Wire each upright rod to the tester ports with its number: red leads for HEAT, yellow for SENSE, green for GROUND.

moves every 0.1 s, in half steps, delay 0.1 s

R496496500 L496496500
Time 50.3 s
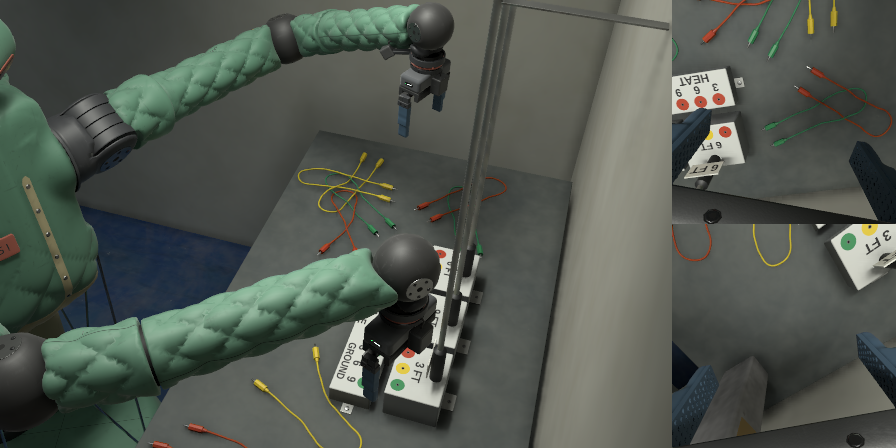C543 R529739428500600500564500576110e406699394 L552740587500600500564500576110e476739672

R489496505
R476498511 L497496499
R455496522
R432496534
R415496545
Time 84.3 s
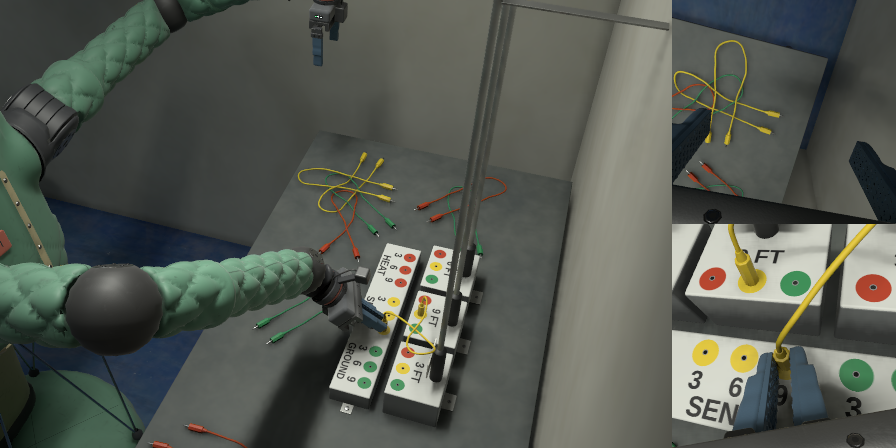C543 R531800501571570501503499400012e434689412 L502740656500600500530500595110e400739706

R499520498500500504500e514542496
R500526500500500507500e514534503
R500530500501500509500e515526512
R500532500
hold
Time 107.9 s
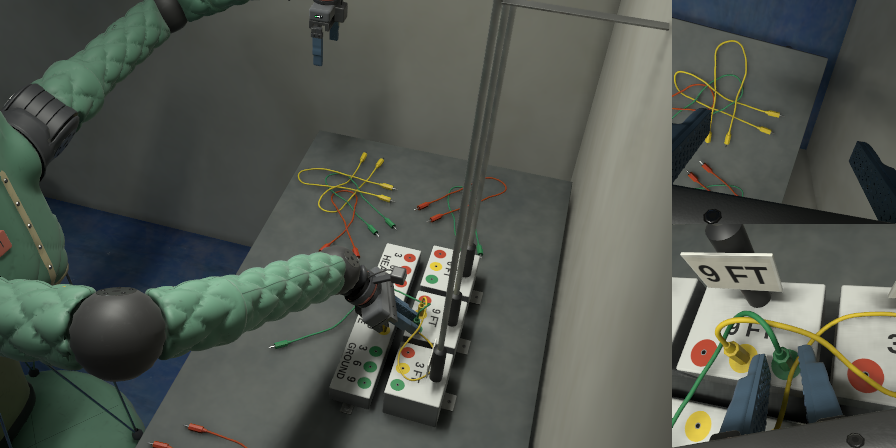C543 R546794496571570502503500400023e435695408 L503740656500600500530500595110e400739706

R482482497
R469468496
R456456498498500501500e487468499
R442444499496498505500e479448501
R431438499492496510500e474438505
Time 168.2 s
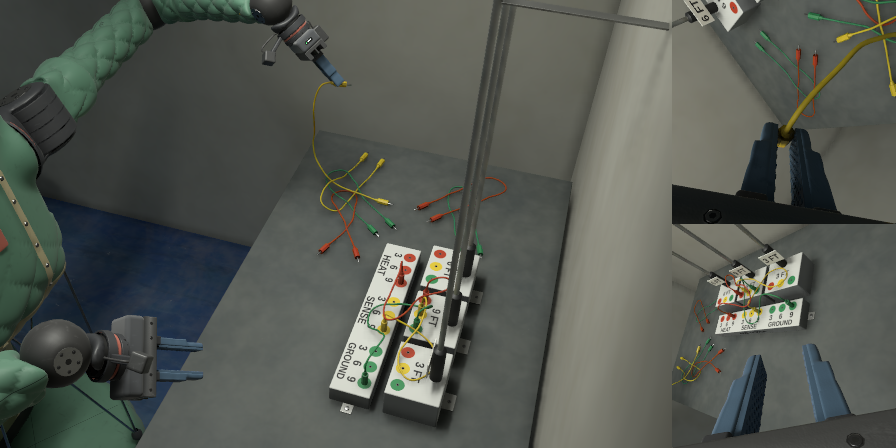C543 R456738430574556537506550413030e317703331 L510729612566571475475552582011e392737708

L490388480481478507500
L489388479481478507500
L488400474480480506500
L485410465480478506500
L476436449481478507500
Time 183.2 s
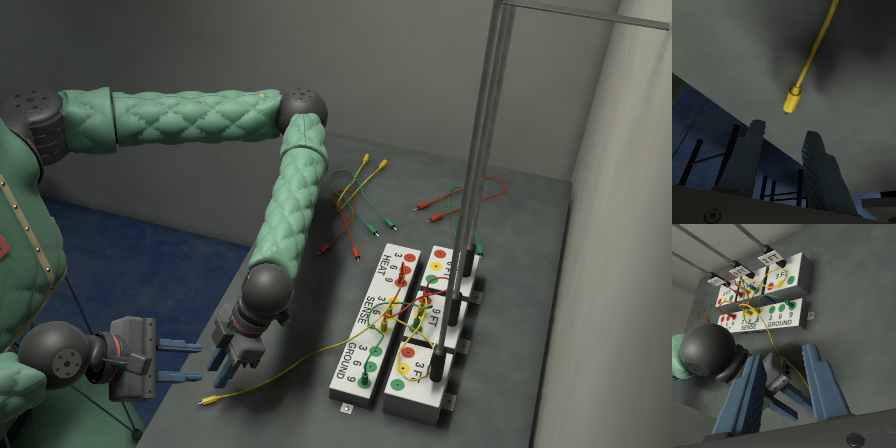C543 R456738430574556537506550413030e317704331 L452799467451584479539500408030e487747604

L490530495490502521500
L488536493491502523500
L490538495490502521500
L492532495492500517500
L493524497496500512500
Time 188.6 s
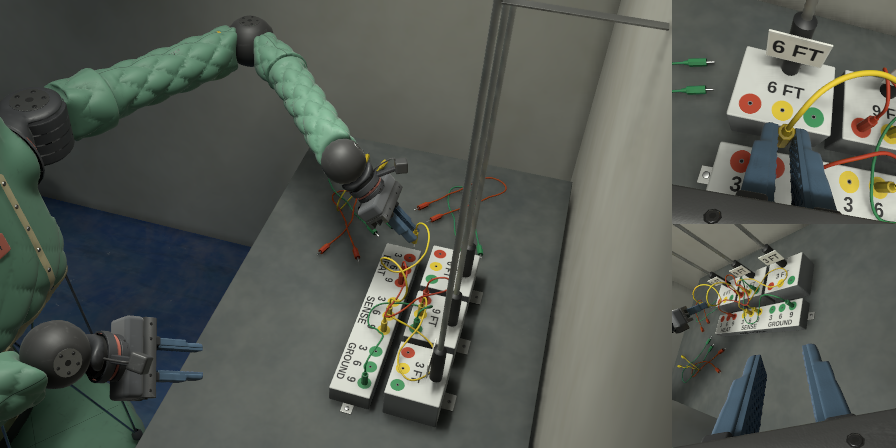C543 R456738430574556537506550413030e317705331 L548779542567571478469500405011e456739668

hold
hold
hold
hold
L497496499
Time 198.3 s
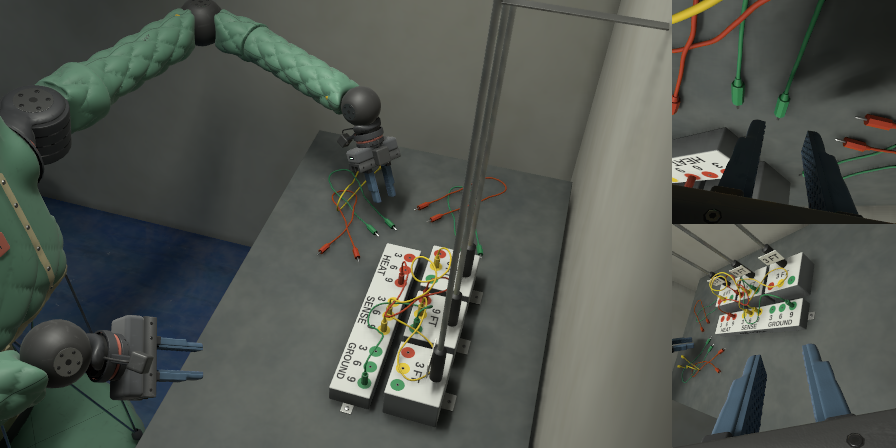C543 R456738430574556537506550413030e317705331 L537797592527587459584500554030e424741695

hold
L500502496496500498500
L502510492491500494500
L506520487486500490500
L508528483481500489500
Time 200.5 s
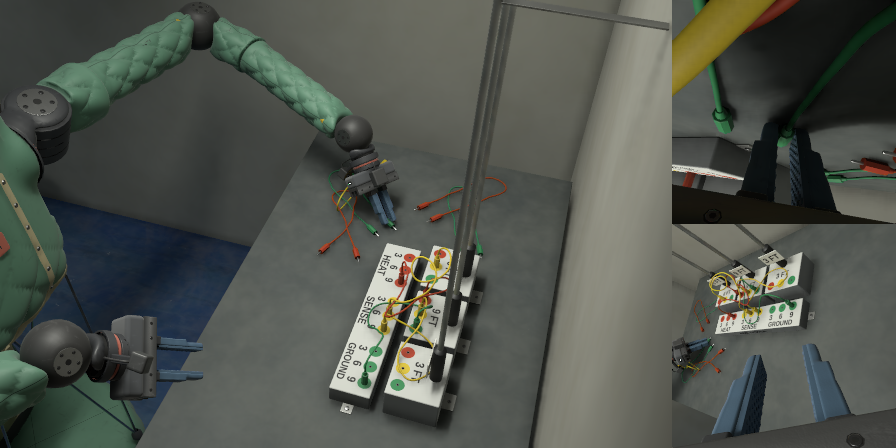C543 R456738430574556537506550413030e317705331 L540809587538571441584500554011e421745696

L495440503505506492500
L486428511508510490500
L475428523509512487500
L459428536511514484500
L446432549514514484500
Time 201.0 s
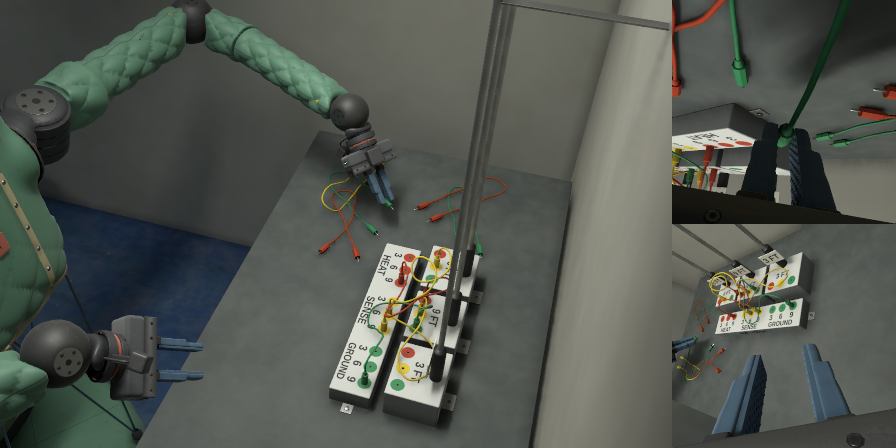C543 R456738430574556537506550413030e317705331 L536793591540571442587489547011e412740701

L437432557514516484500
L435434558514516484500
L435436561514516484500e421482529
L436436560514516484500e419488526
L444442550512514485500e429492519
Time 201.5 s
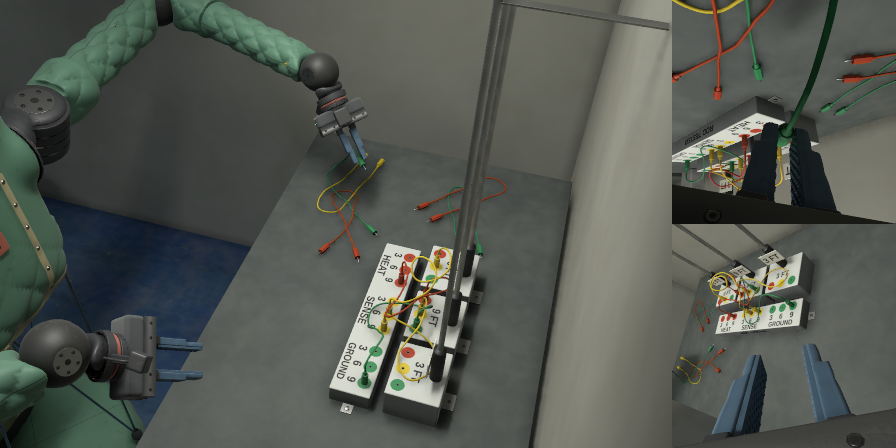C543 R456738430574556537506550413030e317705331 L519776607543572445590470532011e389734709

L453450542510512489500e445498514
L466462529507508493500e462496508
L476474518506506494500e479496504
L488486508
hold
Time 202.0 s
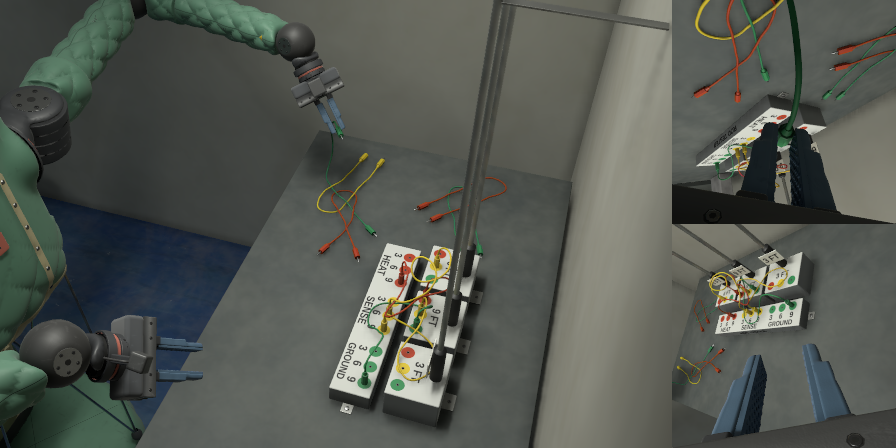C543 R456738430574556537506550413030e317704331 L509765616545572447589460521011e377733711

L497498499
hold
L496494500
L492486503502502499500
L489474505504504495500
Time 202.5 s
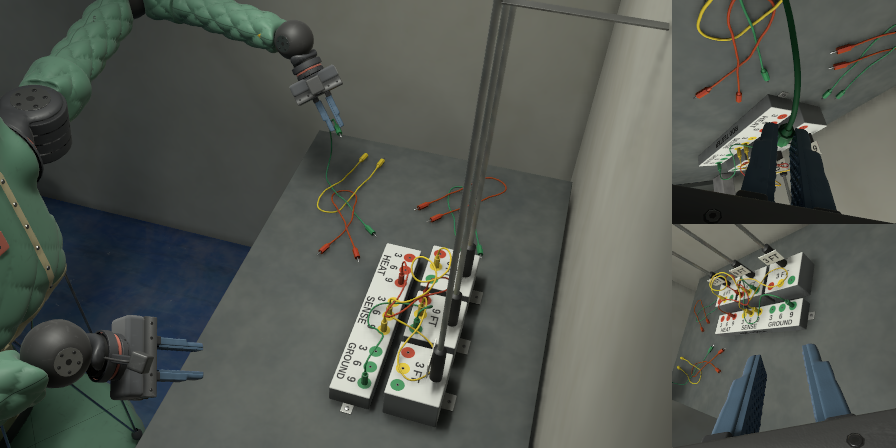C543 R456738430574556537506550413030e317705331 L509765616545572447589460521011e377733712

L482456509506506491500
L478438510510510489500
L479418501513514487500
L486400490515516486500e522508498
L491390482515516486500
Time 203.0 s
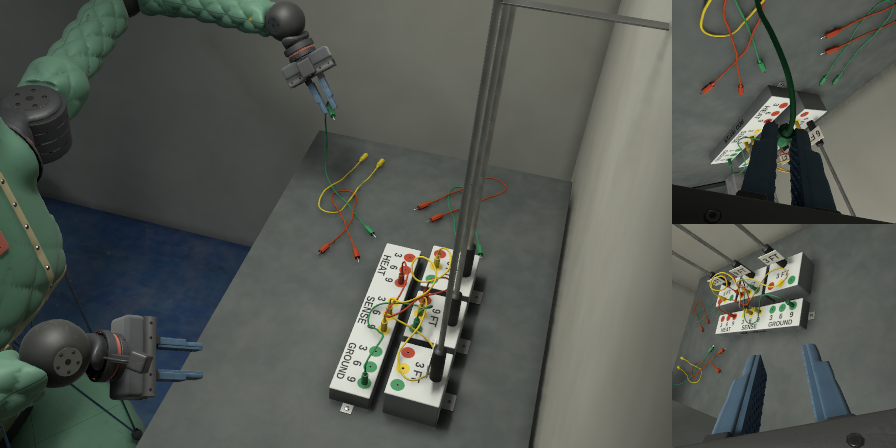C543 R456738430574556537506550413030e317705331 L505749618547572449586450509011e375733712

L494392480515514486500
L494392480515514486500
L491390479514516484500
L491390479515516483500
L491392479516516485500
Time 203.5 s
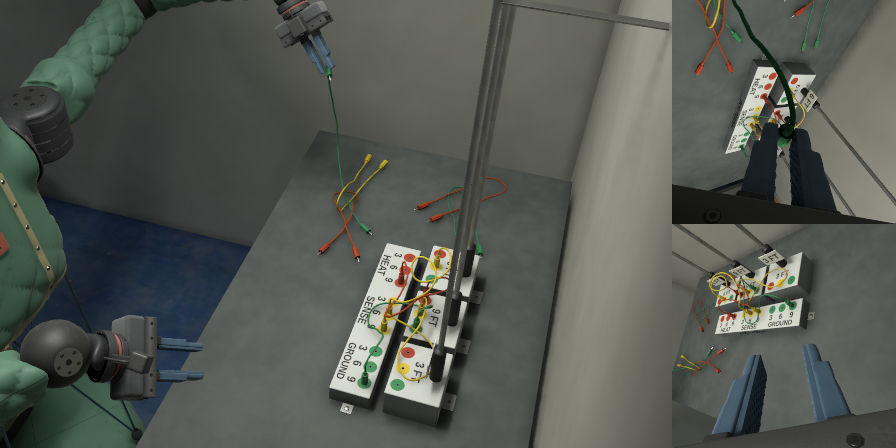C543 R456738430574556537506550413030e317705331 L503720613550572452578439489011e388733709

L493396474515516486500
L491404468515516486500
L486424452517516486500
L479448435517514486500
L475476416516514485500
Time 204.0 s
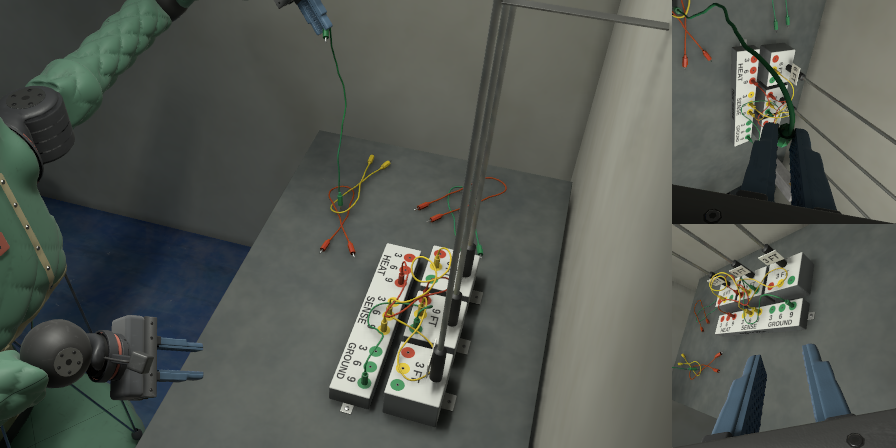C543 R456738430574556537506550413030e317705331 L501696603552573456566432468011e407730703

L472494404515516486500e563488469
L469504396516516488500e565484468
L467506393517516486500e574482460
L467506393517516486500e580484454
L470506394517516489500e584480446
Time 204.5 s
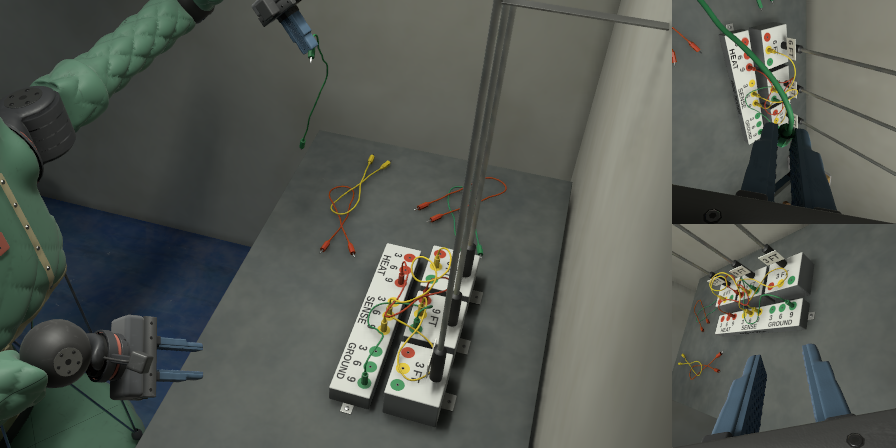C543 R456738430574556537506550413030e317705331 L493696574556572460550432446011e425726693

L469506392517516489500
L468506395516516488500
L468508395517518486500
L472512404519516488500
L474528419517516489500e562484437
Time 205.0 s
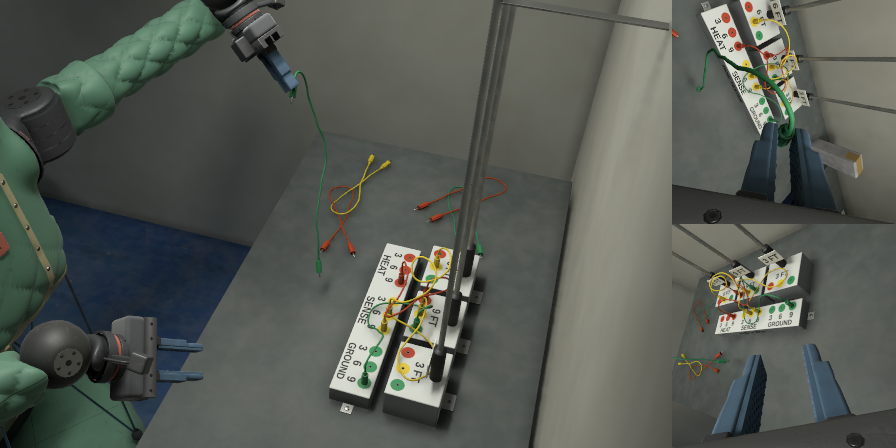C543 R456738430574556537506550413030e317705331 L485699545558573463533438429011e448720675

L481544436517516489500e542496459
L487566461517516489500e524512478
L498584478517516489500
L508592478517516489500
L517592470519516488500
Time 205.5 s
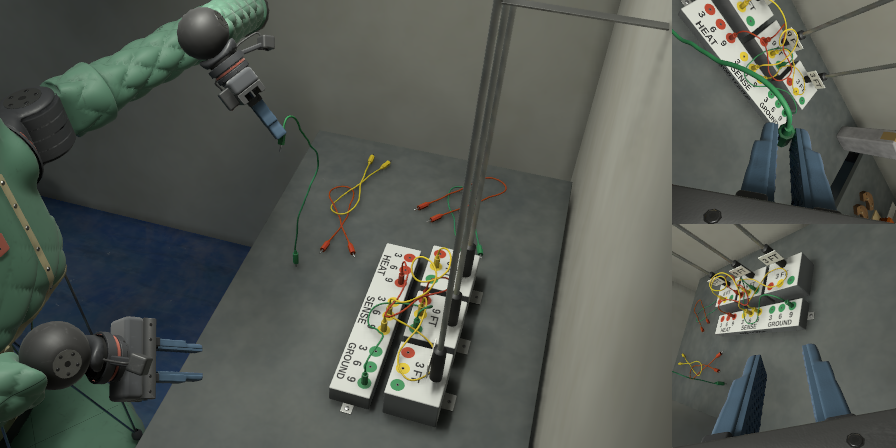C543 R456738430574556537506550413030e317705331 L483716534560572466516447417011e454723669

L527584457520514490500
L532582446520514490500e542524451
L535580440518516491500e543524449
L536574441517516489500e542528447
L536574441517514489500e543528441
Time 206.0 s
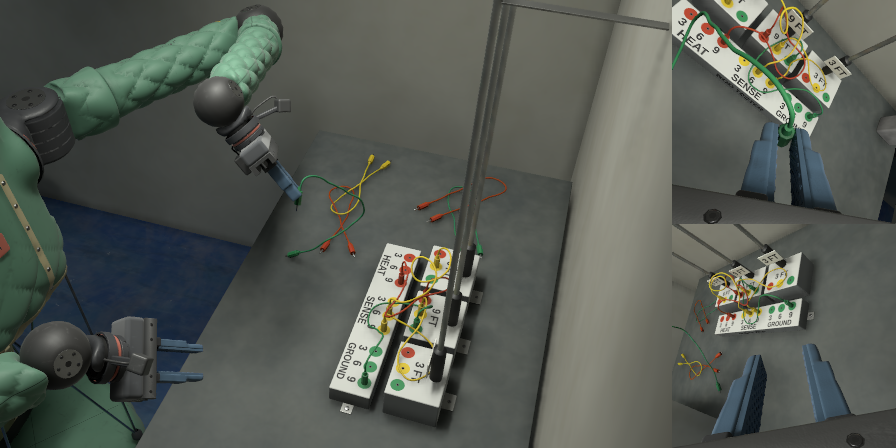C543 R456738430574556537506550413030e317705331 L492740520562572470499462407011e465730657

L536578441520516490500
L536578441520516490500
L536576441518514491500
L536578441518514491500e535530440
L536576446520516490500e530522440
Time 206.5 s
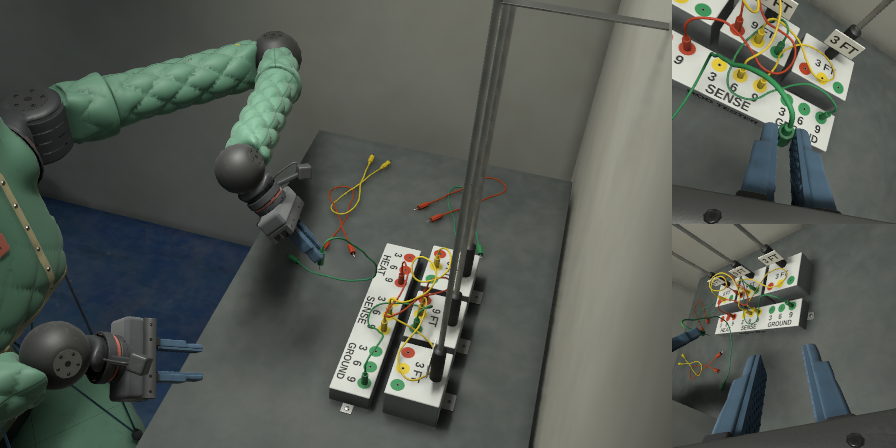C543 R456738430574556537506550413030e317705331 L503763503565572474483481403011e475738640

L535572454518516491500
L534566464516514492500
L531556478515510493500
L526548488511508495500
L518532495
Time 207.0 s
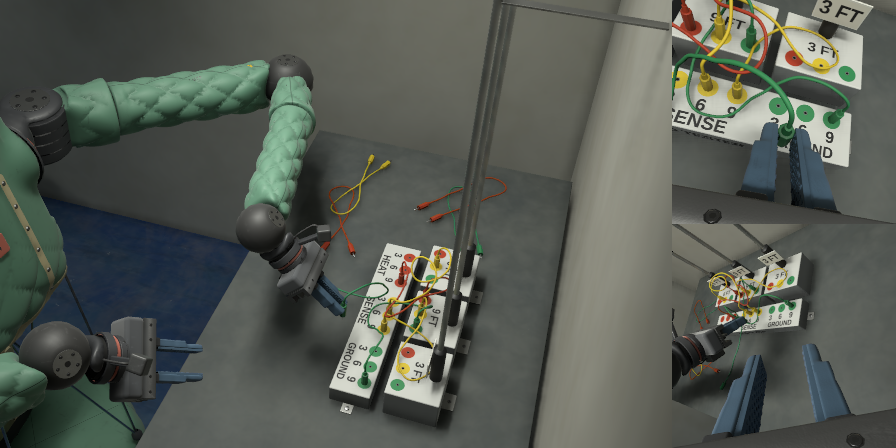C543 R456738430574556537506550413030e317705331 L512782492567571478470498405011e480744630

L512518500e503504493
L503508501e502502496
hold
hold
hold
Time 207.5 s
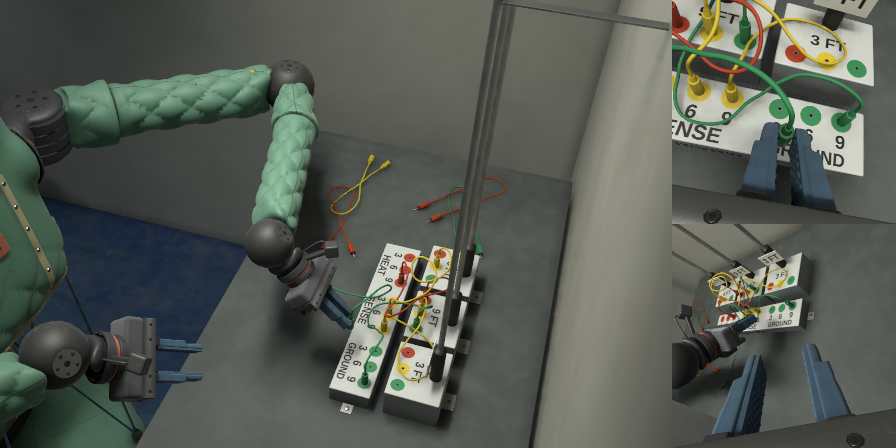C543 R456738430574556537506550413030e317705331 L514786491567571477469499405011e480745629

hold
hold
L500496504
hold
L500498504
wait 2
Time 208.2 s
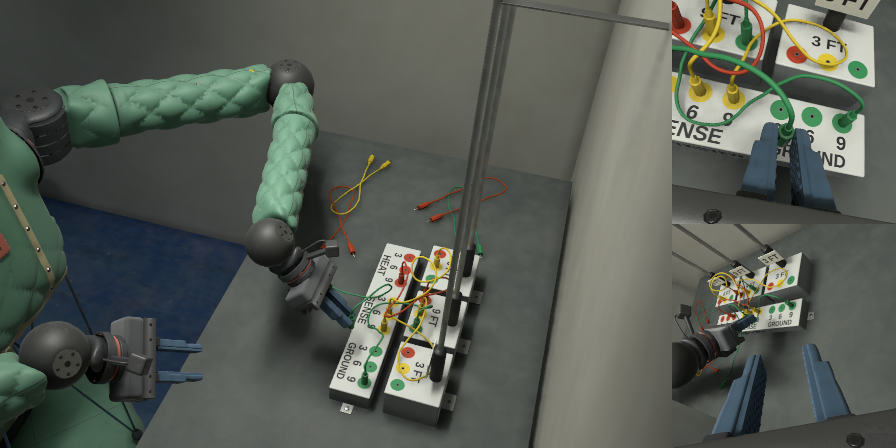C543 R456738430574556537506550413030e317705331 L515786492567571478469499405011e480745630

hold
L504500500
L514506496
L525512494
L532518491501502497500
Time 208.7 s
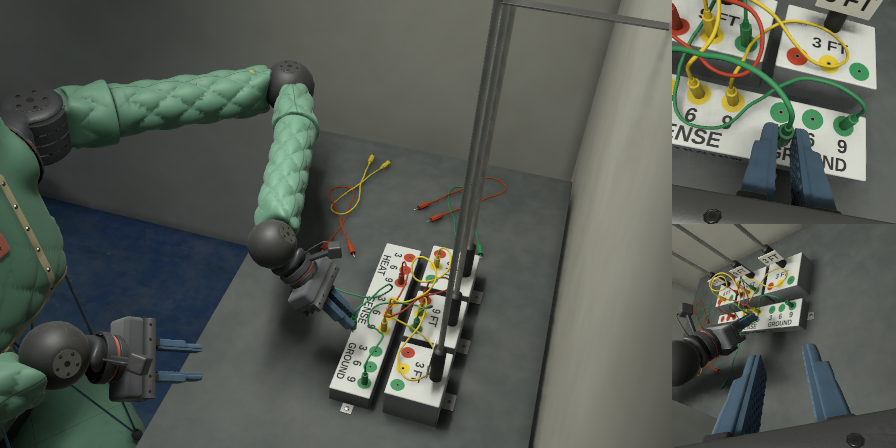C543 R456738430574556537506550413030e317705331 L517787491567571478469500405011e480746629

L537522488
L536522489
L526518493e505510482
L517514496e505504485
L509510499
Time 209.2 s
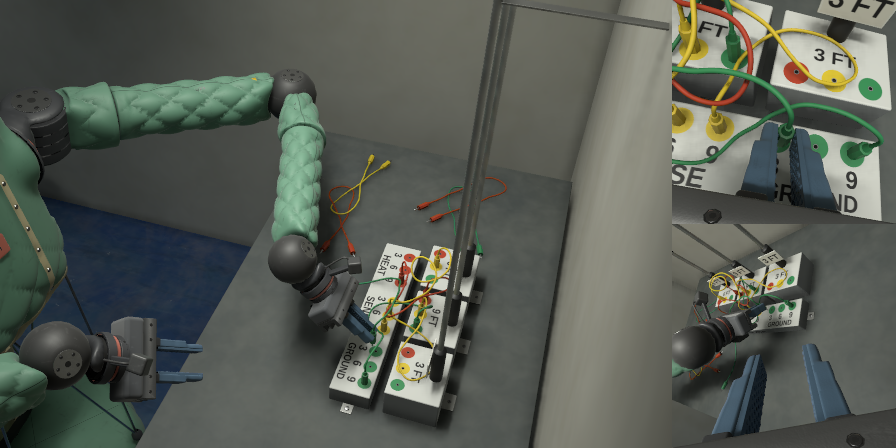C543 R456738430574556537506550413030e317705331 L526793488568570477468500405011e481748626

L501506502
L499506503
L498508504
L497510502
L498510501
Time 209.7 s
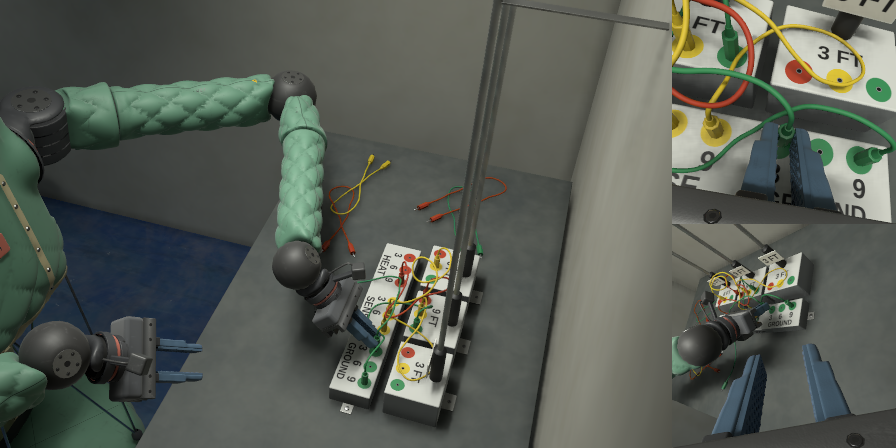C543 R456738430574556537506550413030e317705331 L527796488568570477468500405011e481750626

L498512501
L498514501501500502500
L500516500500500504500
L500518500502500506500
L501520502
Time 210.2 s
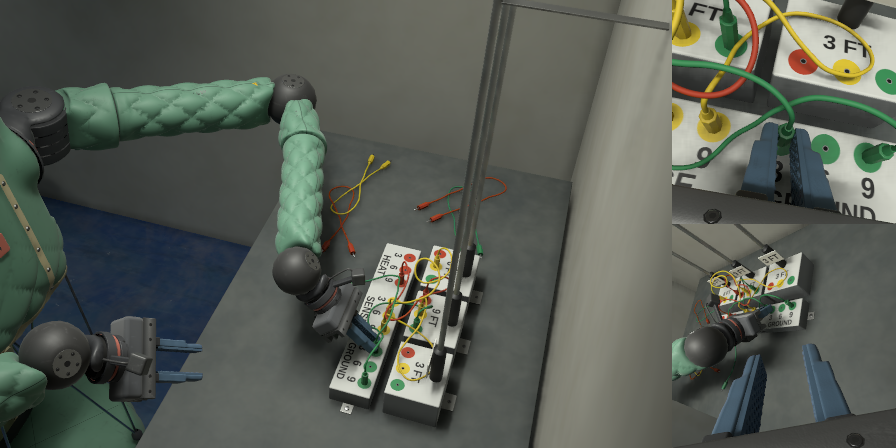C543 R456738430574556537506550413030e317705331 L527799488567571478468500405011e481751625

L501526502502500506500
L501528502
hold
hold
hold
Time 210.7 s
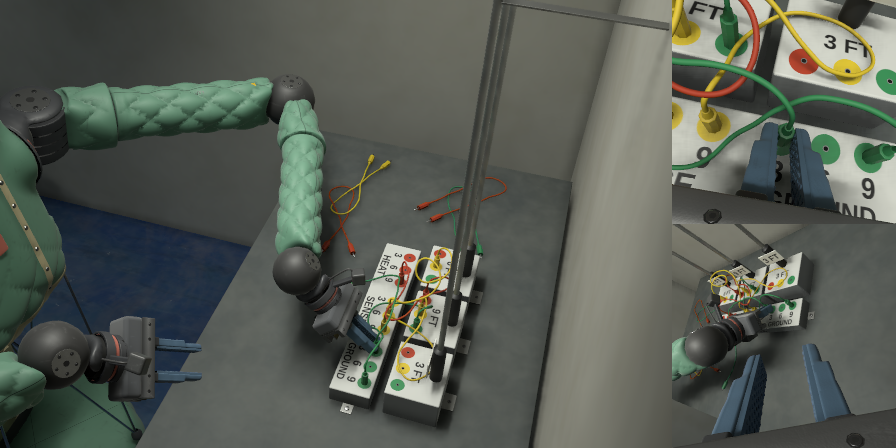C543 R456738430574556537506550413030e317705331 L527800488567570478469500405012e481752625

L500516500503500505500
R499496503 L498506501501500502500
L498498501
L498494501500500500500
hold
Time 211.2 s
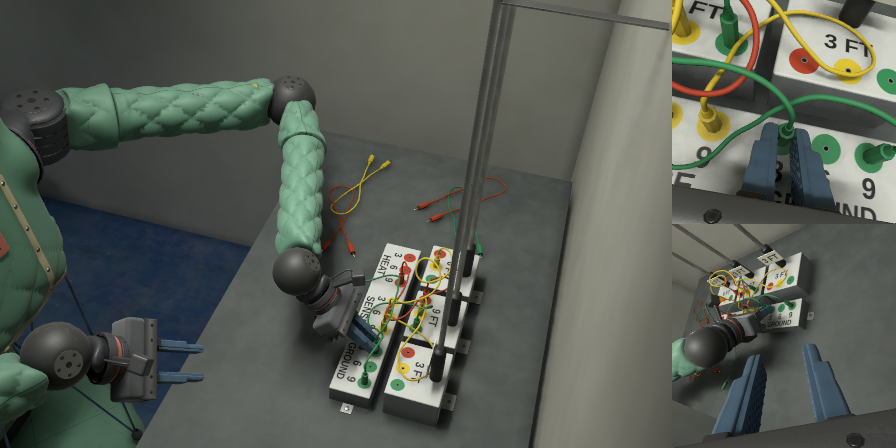C543 R457738430574556537506550413030e317705331 L527800488567571478469501405011e481752625

hold
hold
hold
L498494501500502500511
Le502494496
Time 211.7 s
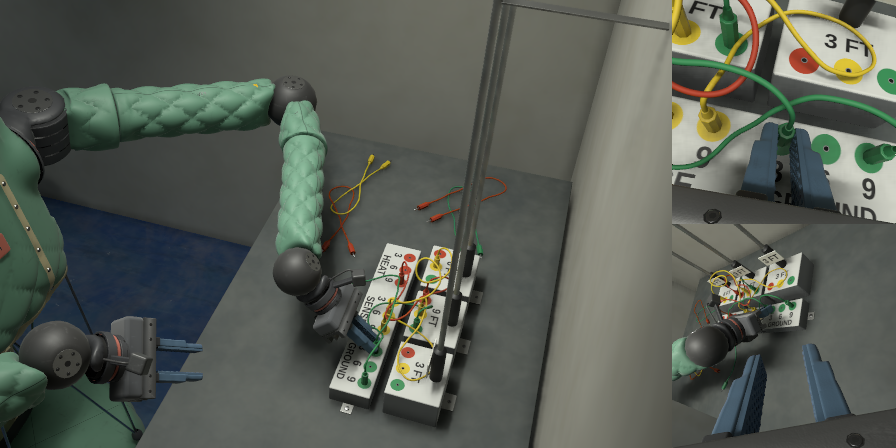C543 R456738430574556537506550413030e317705331 L527800487567571478468501405011e481752625

L498496501497500499500
hold
L498498504500500500500
L492490505
R499498506 L484482508
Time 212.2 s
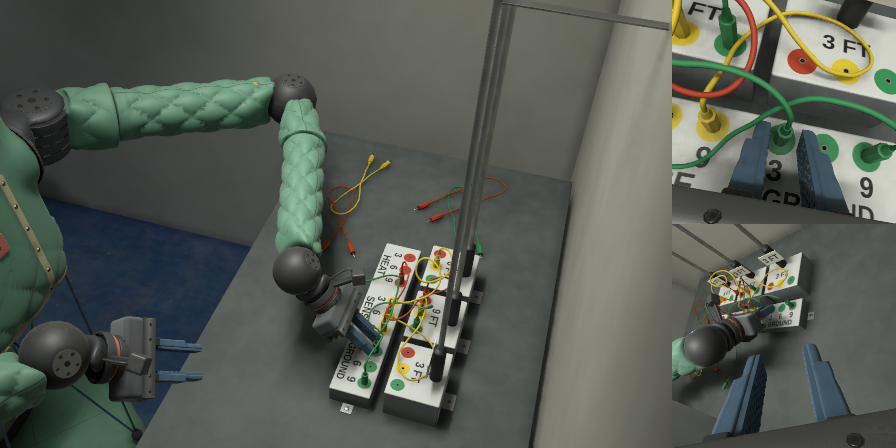C543 R456738430574556537506550413030e317705331 L526799488567571478468501405022e481751625

R501502513502500503500 L468466513
R505508526503502508500 L454450518
R511516547504502514500 L445436521498500501500e495474515
R515524569507500522500 L437424521496502500500e493466523
R521532584509500525500e608438531 L442416521494504502500e493468526
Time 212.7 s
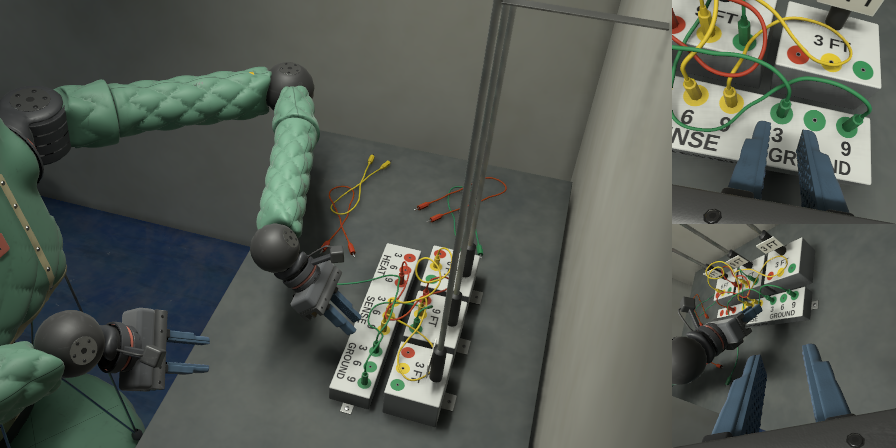C543 R459742439568562539500553415030e328697333 L514784492567570476468499405022e479744631

R526540595509502530500e626438540 L444412524492506503508e487470532
R525538598508502531500e631440549 L455416534491506504500e480470543
R523540599508502531500e631448556 L468426547491506504500e470476560
R523540599506504532500e633458562 L484442567491508504500e456486583
R523540599506504532500e631470568 L498460587491508504500e437496602
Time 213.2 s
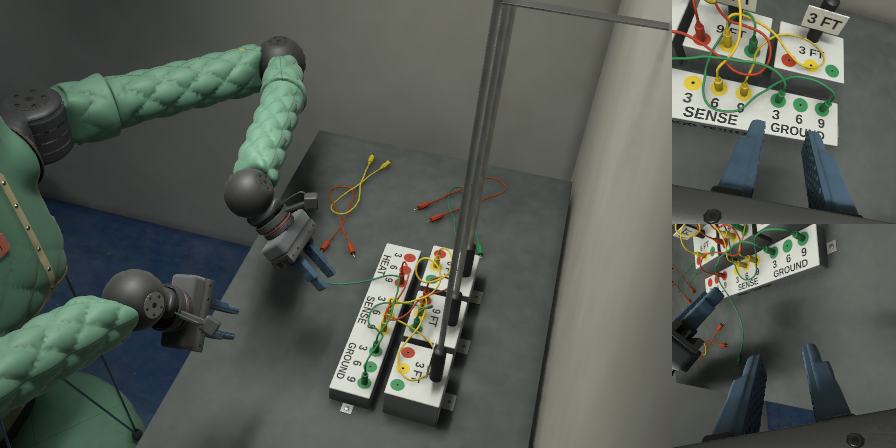C543 R466754465549576543481557420030e362681347 L504764503563570467462490408030e471736647

R525538598506504532500e628480570 L509468599488506503500e424502611
R524538596504504533500e626492574 L512472604488506503500e415504612
R524540596503506531500e623502578 L513474606491508504500e409502606
R523540595503506531500e619512578 L513474606491508504500e405502597
R524540594503506531500e616522580 L512470604491506504500e404500588
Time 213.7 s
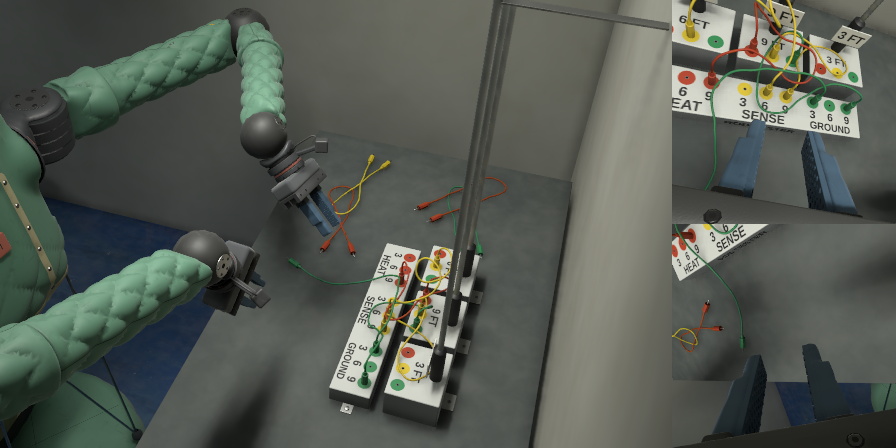C543 R474766495523587544459550424030e394677368 L508757535558568454456479413030e446736678

R523538592501506531500e610530582 L512470600491506504500e408498576
R523540595502506532500e608538587 L513468601491508504500
R523540595499506532500e603544591 L514466603489508502500
R523540592498506530500e595550593 L513468601492506503500
R524540594499508532500 L511468602491506504500
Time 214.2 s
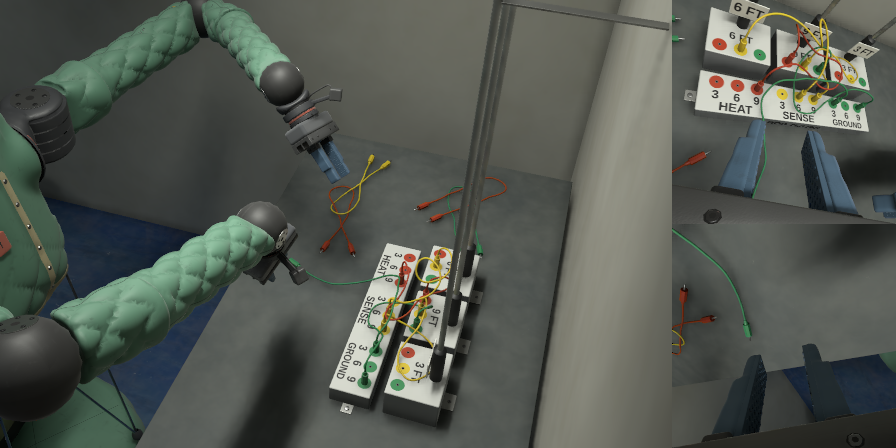C543 R481777519501590543443536426030e421685391 L511749560553565446452471417030e419735697

R526540595496508531500 L511468602491508504500
R524540596496506531500 L513466601491508504500
R522540590495506529500 L512468600491506504500
R521542584493506530500 L513468601491506504500
R515540569493506526500 L513468601491506504500
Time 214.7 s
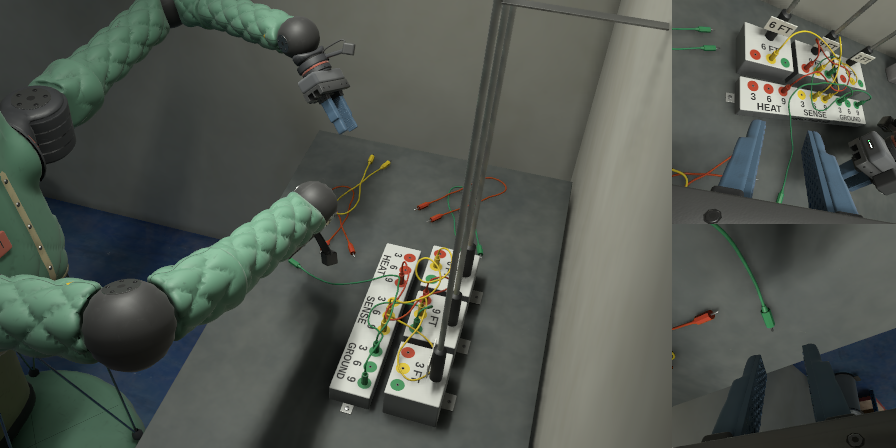C543 R488789545476589539431512429030e441699419 L515741589547561436448461424030e398735706

R512538549494506520500 L512470600492506503500
R506530527495504515500 L512468600492508503500
R500520512497502509500 L511470595491508504500
R499508503 L509484580491506504500e486508504
L507498562492506503500
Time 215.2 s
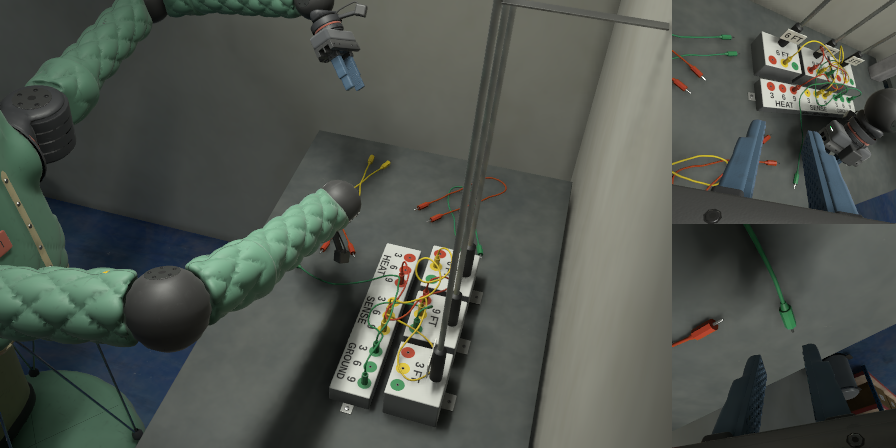C543 R490797552465587536428500431030e446708430 L519735616540557428445453432030e387735710

L503508534497504502500
L501510516498502501500
L498508504
hold
L496496498500500500500
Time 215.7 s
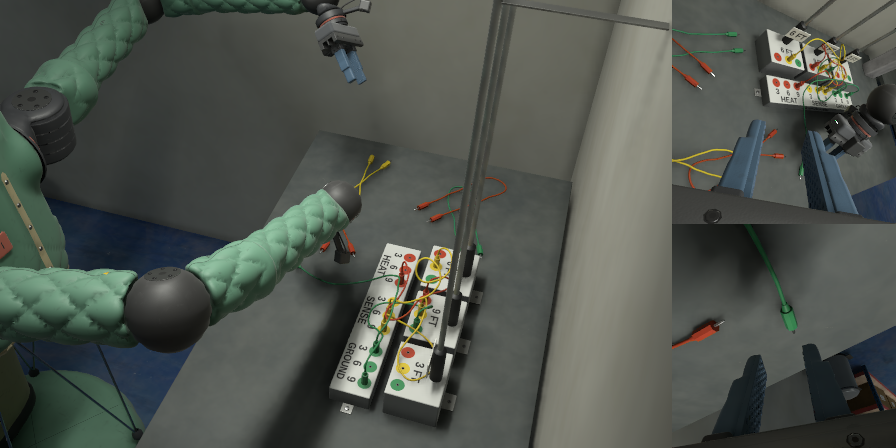C543 R490797552466587536428500431030e446708429 L520738621538555426444450434030e385735710

hold
R496498498501500502500
R494504499504500502500
R493510500506500506500
R490520499512498511500
R487532501515496516500
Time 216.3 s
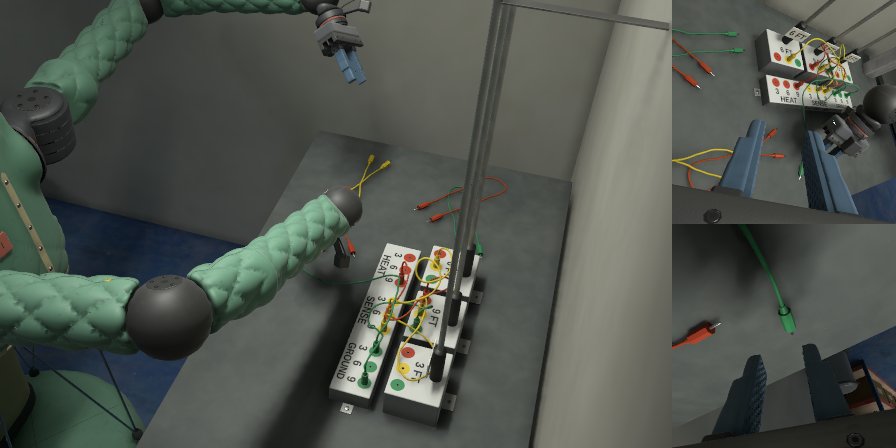C543 R489799553461583540428500431030e447714427 L520738621538555426443450434030e385735710

R484540501518496517500
R485538503518496517500
R489532502513496513500
R491524501508498509500
R496512500 L497496499
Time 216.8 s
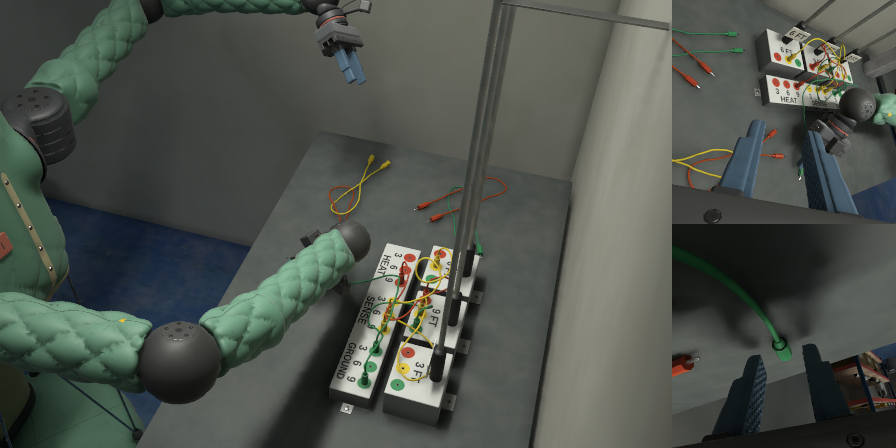C543 R486809553449571549430500428030e448732424 L520738621538556426444450434030e385735710

R497506499
hold
hold
R497498499502500499470
hold
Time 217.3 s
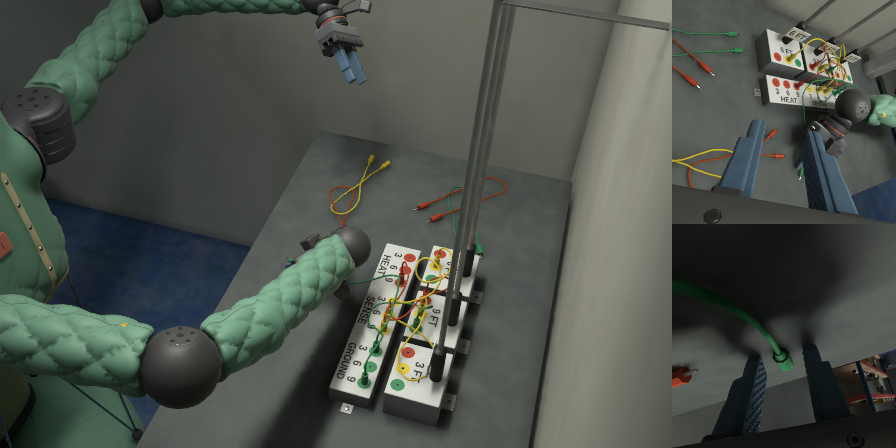C543 R486811553449570549430500428030e448733424 L520738621538555426444450434030e385735710

hold
hold
R499496498
hold
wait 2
R497486499
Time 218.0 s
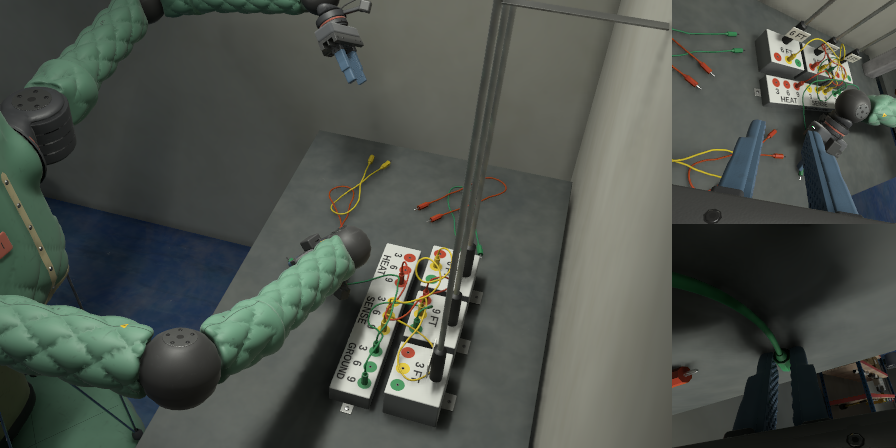C543 R486811553449570550430500428011e448733424 L520738621538555426444450434030e385735710

R497472499499500498500
R498454497500498493500
R498438494500498486500e497452499
R503428482501496476500 L496496498e512502500
R507426467500494467500
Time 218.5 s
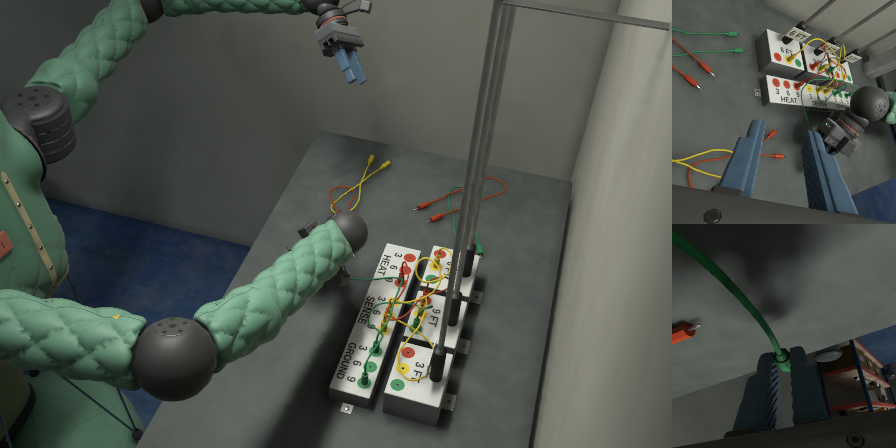C543 R486798552456576549432508427011e446721421 L520738621538555426444450434030e385735710

R513428446498492463500
R518430432498492463500
R520432423495492463500
R521434422493492464500
R522432419493490464500
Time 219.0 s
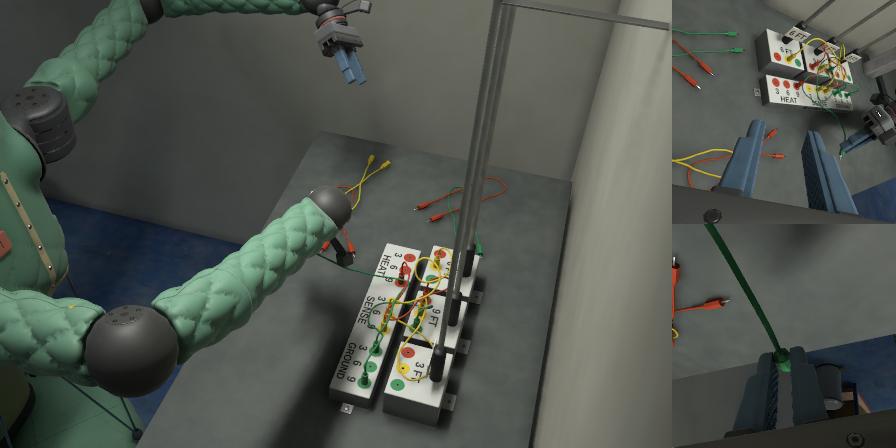C543 R492780534482588544444527422011e435700406 L520738621538555426444450434030e385735710

R520434420492488462500
R520434420491490463500
R520436420489490464500
R523446417489490464500
R523462414487490465500
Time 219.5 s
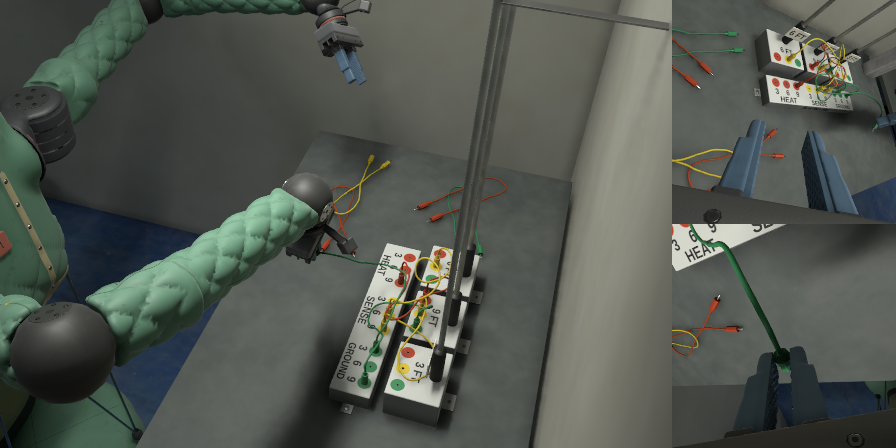C543 R498764512509593535464536414011e421684392 L520738621538555426443450434030e385735710

R527476404485490465500e457468463
R527490404483490466500e461476465
R526500403483490466500e464486466
R527504402481490467500e464492466
R528504399479490468500e465494468
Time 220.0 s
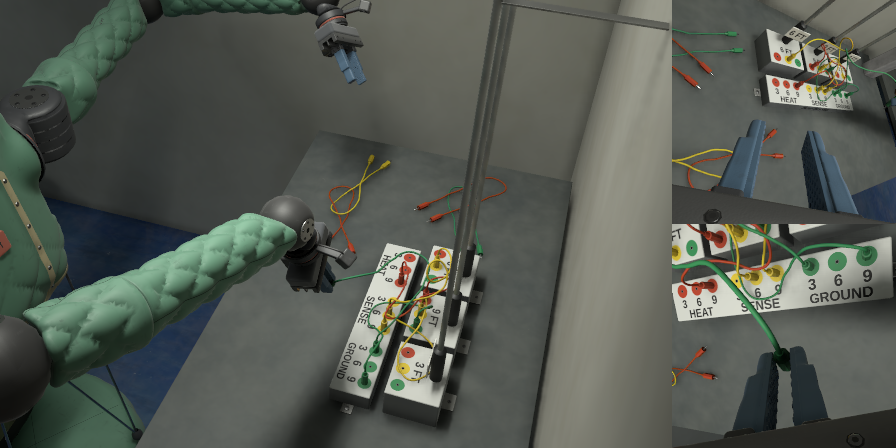C543 R506762486536590523484531406011e407677379 L520738621538555426444450434030e385735710

R527504402479490468500e469496470
R527512416478490469500
R529522431478492469500
R531536456476494470500
R535546473477494472500
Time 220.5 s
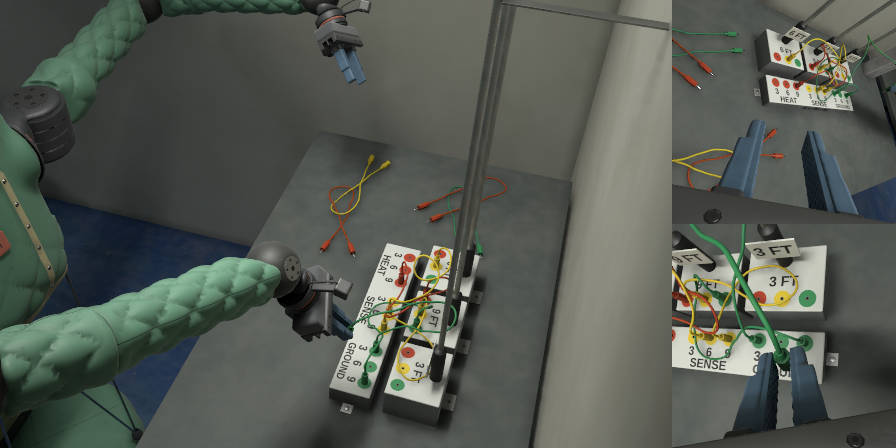C543 R514767465560580510499513401011e401677374 L520738621538555426444450434030e385735710

R535550485480494477500e539530520
R530548488484496482500e541534519
R521534491491498489500e533530514
R512520492497500495500e523522509
R502508496
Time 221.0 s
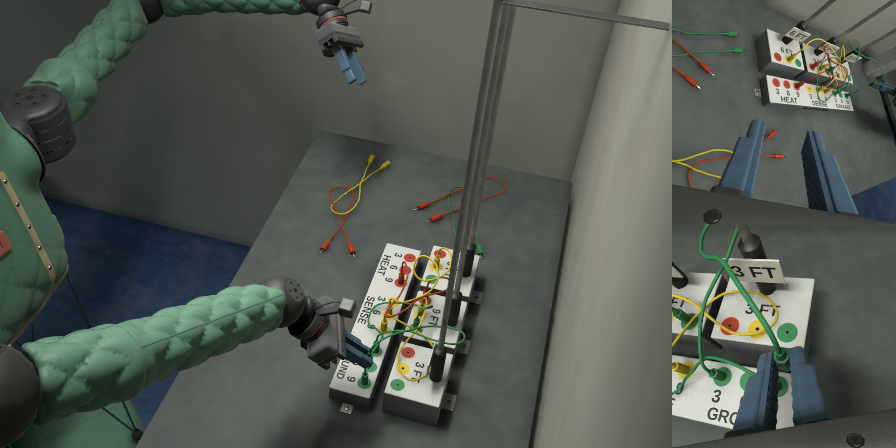C543 R522779462570572502503500400011e407683376 L520738621538556426444450434030e385735710

hold
R497496499
hold
hold
hold
hold
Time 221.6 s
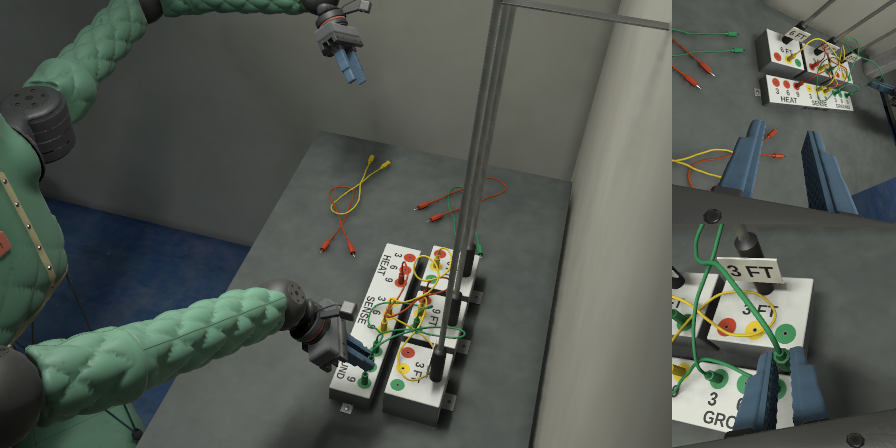C543 R522779462570572502503500400011e408683376 L520738621538555426444450434030e385735710

hold
hold
hold
R504500500
R516504499499500498500
R529508501
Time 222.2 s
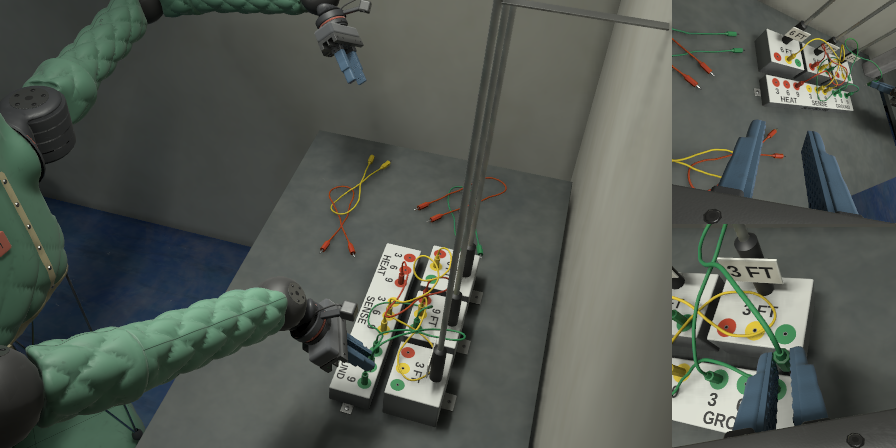C543 R523780462570572502503500400011e409684377 L520738621538555426444450434030e385735710

R539512501501500497500e532518524
R539518501501500497500
R536520501
R524522501500500496500
R513524501
